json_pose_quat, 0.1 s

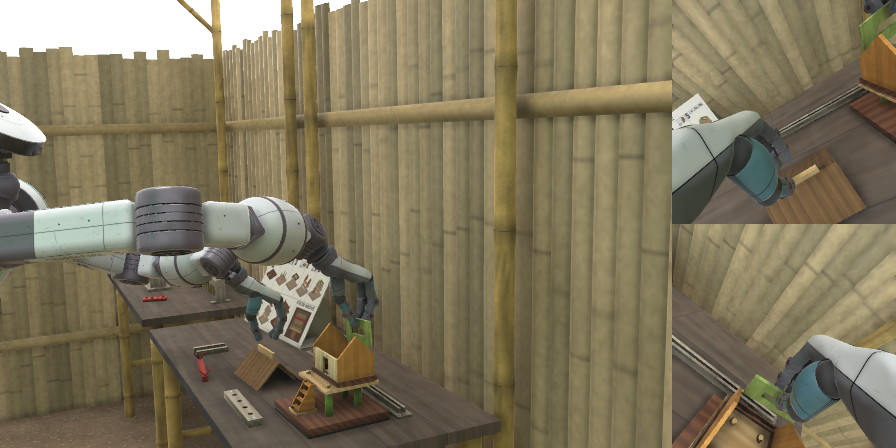R 917 -59 224, 11 -8 -99, 96 28 8, 0, tips 21 47 152, 33 68 154, 9 68 154. L 722 207 128, 0 0 -100, -95 -31 0, 23, tips 21 -36 153, 34 -80 154, 9 -80 155. Base. Camera 535 -1655 672, 20 97 -13, 98 -21 -3
{"right": {"position": [0.917, -0.059, 0.224], "rotation": [0.070, 0.600, 0.797, 0.000], "gripper": 0.000, "thumb": [0.021, 0.047, 0.152], "index": [0.033, 0.068, 0.154], "middle": [0.009, 0.068, 0.154]}, "left": {"position": [0.722, 0.207, 0.128], "rotation": [0.000, 0.808, -0.589, 0.000], "gripper": 0.023, "thumb": [0.021, -0.036, 0.153], "index": [0.034, -0.080, 0.154], "middle": [0.009, -0.080, 0.155]}, "base": [0.000, 0.000, 0.000]}

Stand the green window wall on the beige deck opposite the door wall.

{"right": {"position": [0.917, -0.057, 0.221], "thumb": [0.024, 0.073, 0.142], "index": [0.031, 0.055, 0.149], "middle": [0.007, 0.055, 0.148]}, "left": {"middle": [0.009, -0.080, 0.154]}}
